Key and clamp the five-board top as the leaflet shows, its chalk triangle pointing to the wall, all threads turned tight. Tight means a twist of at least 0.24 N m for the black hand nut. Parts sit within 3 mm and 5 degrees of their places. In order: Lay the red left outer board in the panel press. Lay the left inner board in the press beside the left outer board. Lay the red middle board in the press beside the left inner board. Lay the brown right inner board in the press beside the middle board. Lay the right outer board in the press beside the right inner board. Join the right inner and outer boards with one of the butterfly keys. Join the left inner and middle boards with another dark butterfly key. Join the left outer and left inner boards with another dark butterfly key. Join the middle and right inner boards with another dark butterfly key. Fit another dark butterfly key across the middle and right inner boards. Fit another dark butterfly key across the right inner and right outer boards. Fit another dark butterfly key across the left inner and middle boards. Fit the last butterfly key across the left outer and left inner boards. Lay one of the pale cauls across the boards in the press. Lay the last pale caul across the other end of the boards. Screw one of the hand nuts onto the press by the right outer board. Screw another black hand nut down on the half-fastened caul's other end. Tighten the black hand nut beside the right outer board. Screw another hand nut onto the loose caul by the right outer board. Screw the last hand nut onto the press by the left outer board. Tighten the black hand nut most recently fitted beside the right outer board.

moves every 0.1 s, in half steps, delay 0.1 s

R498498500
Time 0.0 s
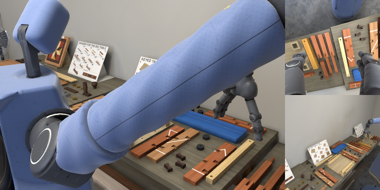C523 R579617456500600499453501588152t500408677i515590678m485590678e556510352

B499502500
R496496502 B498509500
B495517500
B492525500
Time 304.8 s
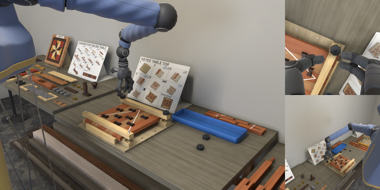C523 R472656632500600500535500594043t500466659i515532660m485532661e522533542

R583482419500454500500e527458406
R583488419500454500500e521464406
R585492415500456500500e517464402
R585494415500454500500
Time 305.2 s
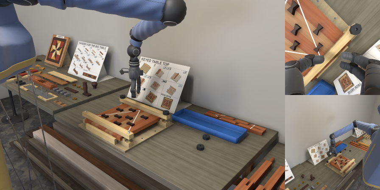C523 R491653614500600500501500600043t500466659i515532660m485532661e527524520

R583498417500454500500
R585502415498454500500
R585504417500454498500
R581508419500456498500
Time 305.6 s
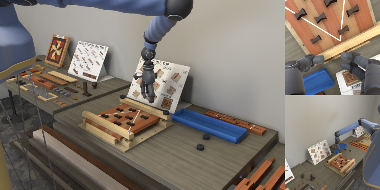C523 R510653596500600499466501594043t500466659i515532660m485532661e528517500

R575514425500460500500
R563516437500466500500
R541514455500476498500
R524512474500486498500
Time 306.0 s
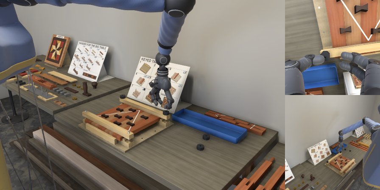C523 R526657580500600499440501580043t500466659i515532660m485532661e527514489

R508506490
hold
hold
hold
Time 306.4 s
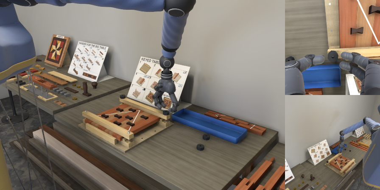C523 R528659578500600499437501578043t500466659i515532660m485532661e527514488

R498506498
R498518498
R498522500
R498518498500502498500t500505500i500496500m500495500
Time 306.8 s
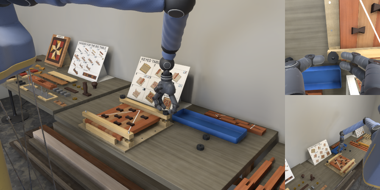C523 R528663578500600499437501578043t500466659i515532660m485532661e527515490

R496508498t500513500i500488500m500487500
R496500498i500488500
Rt500510500i500488500m500493500
Rt500495500i500495500m500500499
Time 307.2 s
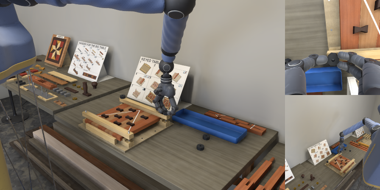C523 R528664578501600499438501578025t500476660i515522661m485524662e527516490

Rt500502496i500495497m500492496
Rt500510493i500490494m500486493
Rt500517489i500486491m500483491
Rt500516491i500487492
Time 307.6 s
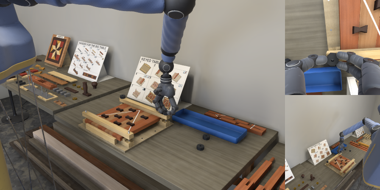C523 R528664579501600499438501578024t500475658i515520660m485523661e527516490

R500496496500500500500t500518491i500484492m500481491
hold
hold
R498496498498532500500
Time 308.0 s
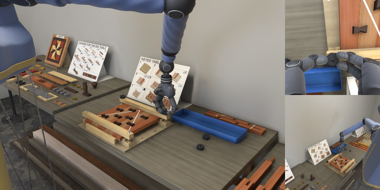C523 R528664578500600500438500578024t500475658i515520660m485523661e527516490

R498496498498566500500e502498510
R498496498500576498500
R496496498500576498500
R496496498498578500500
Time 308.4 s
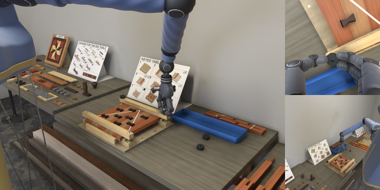C523 R528664579500600500487500599024t500475658i515520661m485523661e527515490

R496496498498572500500
R498496498498546498500
R498496498498516498500
hold
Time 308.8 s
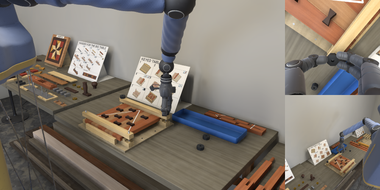C523 R527664579500600500520500598024t500475658i515520661m485523661e527516490

hold
hold
R498496496500504500500t500513494i500488493m500485493
Rt500504498i500496498m500494498
Rt500499500i500501500m500501500
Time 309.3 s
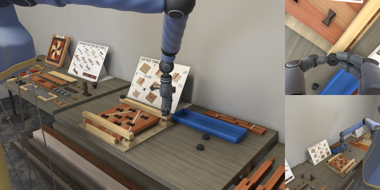C523 R527664579500600500520500598024t500475658i515520661m485523661e527516490

Rt500498500i500502500m500502500
Rt500496500i500503500m500503500
Rt500495500i500504499m500504499
R498498500t500493500i500512499m500508499
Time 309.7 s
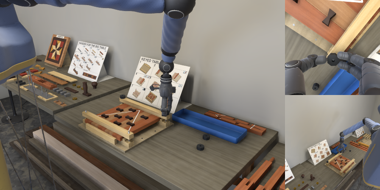C523 R527664578500600500521500598031t500472658i515523661m485527661e527516490

Rt500495501i500512499m500506499
Ri500508500
Ri500501500m500500499
hold
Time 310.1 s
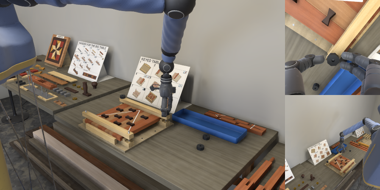C523 R527664578500600500521500598043t500466659i515532660m485532660e527516490

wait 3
R500484496500498500500
R504468490500492500500
R512458478500476500500
R522458464500460500500
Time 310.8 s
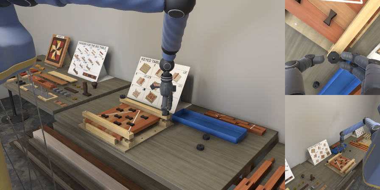C523 R529659576500600499512501599043t500466659i515532660m485532660e527513486

R535470446500444500500
R543488435500432500500
R549506429500426500500
R551518427500424498500
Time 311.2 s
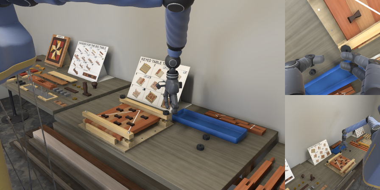C523 R537656564500600499470501595043t500466659i515532660m485532660e525508475

R547524427500424498500
R549528427500424500500
R549534425500424500500
R549536423500424498500
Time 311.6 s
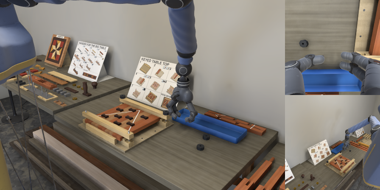C523 R549663549500600499422500563043t500466659i515532660m485532660e523505470

R547536427502424498500
R547536429502424498500
R543538431500428498500
R537534439500438498500
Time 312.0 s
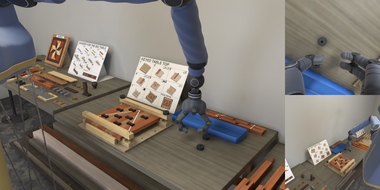C523 R560672533500600499400500509043t500466659i515532660m485532660e523505468

R527524460500456498500
R514514476500474498500
R504506488500488498500
hold
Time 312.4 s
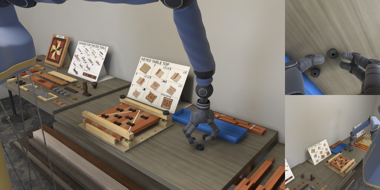C523 R565678525500600499402500480043t500466659i515532660m485532660e523506469

R498496498
hold
hold
hold
R496508498
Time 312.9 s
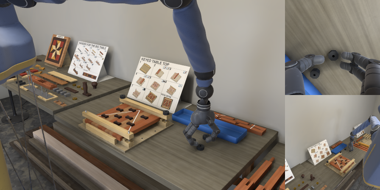C523 R565678524501600499402500479043t500466659i515532660m485532660e523506469

R496520498
R498526498
R500524500t500505500i500496500m500496500
R496514500t500513500i500488500m500488500
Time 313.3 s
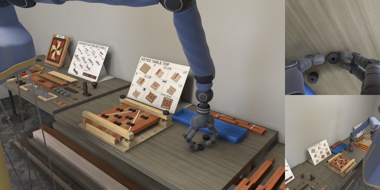C523 R565684524500600499402500480041t500467659i515531660m485531660e524510472

R496502498t500509500i500492500m500492500
Rt500504498i500497498m500498499
Rt500508495i500494496m500494496
Rt500514491i500489494m500488494
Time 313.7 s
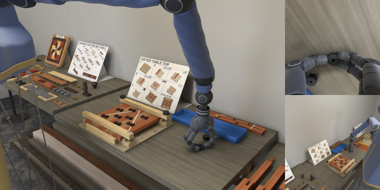C523 R565684524501600499402500480026t500476657i515524659m485524659e524510472

Rt500515492i500488494m500487494
Rt500515493i500486494m500485494
Rt500515493i500485494
hold
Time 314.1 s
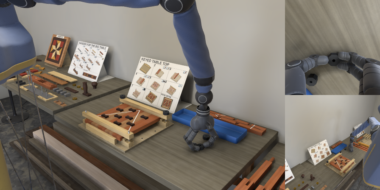C523 R565684524501600499402500480024t500478657i515524659m485524659e524510472

hold
R494486500500496500500
R486474500500488500500
R468462500500474500500
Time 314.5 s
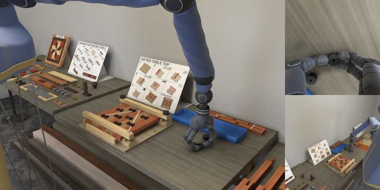C523 R564682524501600499403500475024t500477657i515524660m485524660e524508470

R450456503500458500500
R432456503500442500500
R416460503500428500500
R410464505500422500500
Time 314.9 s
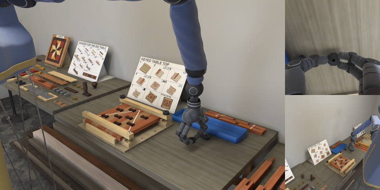C523 R550673525501600500423501437024t500477657i515524660m485524660e521500463

R408466505500420502500e492486472
R408468505500420502500e490488472
R408468505500420500500m500484492e492490478
R408472505498420502500
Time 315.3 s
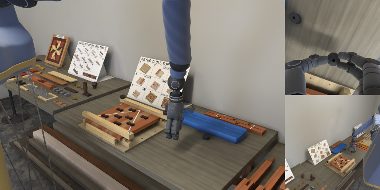C523 R530666527502600500474501403024t500477657i515524660m485524660e519496457

R408474505500420502500
R408474505500420502500
R410476505500422500500
R408480505500422500500
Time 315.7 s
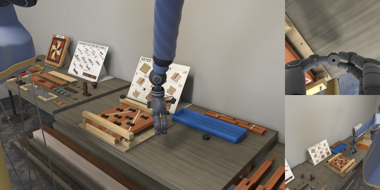C523 R510661528501600500536500407024t500477657i515523660m485524660e518494455

R408480505500422502500
R408482505500420502500
R408486503500420502500
R420494505500430500500
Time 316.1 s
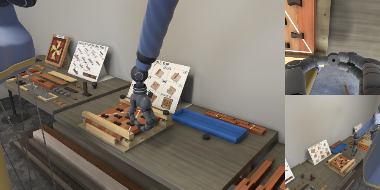C523 R490658529501600501584500445024t500477657i515523660m485524660e519494457

R436502503500446500500
R456506503500464502500
R474508500500480502500
R488504498500492500500
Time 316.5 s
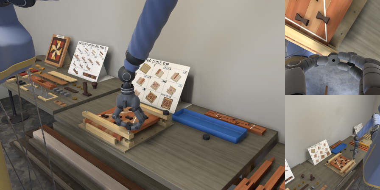C523 R480659530500600501596500473024t500477657i515523660m485524660e520498461

hold
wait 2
R498498500
hold
R500500500
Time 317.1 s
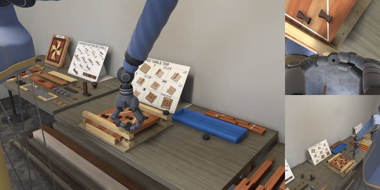C523 R480660530500600501597500474024t500477657i515523660m485524660e521498461

hold
hold
hold
R496504498498496498500t500515494m500484491
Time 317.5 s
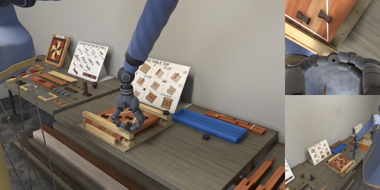C523 R480660530500600501597500474024t500477657i515523660m485524660e521498461

R494512498496492494500
R494512500
R496510500
R498508498
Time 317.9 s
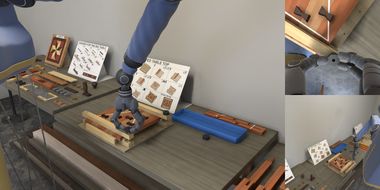C523 R480663530503600499597497477024t500477658i515523660m485524660e522501464

R498506498
hold
hold
R500500500502540502500
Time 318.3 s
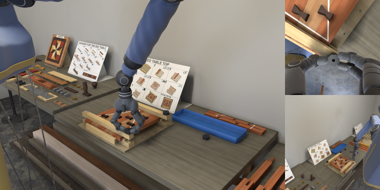C523 R480664530503600499597497477024t500477658i515523660m485524660e522502464

R502500500504580504500
R502500500504592504500
R502500500502592502500
R502500500502594500500
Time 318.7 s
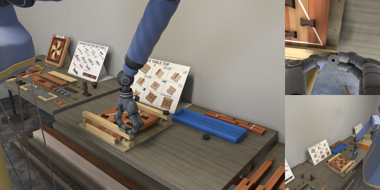C523 R480664530501600500564499423024t500477658i515523659m485524659e522500464

R502500500502594500500
R502500500502594502500
R502500498502592502500
R502500498502594500500
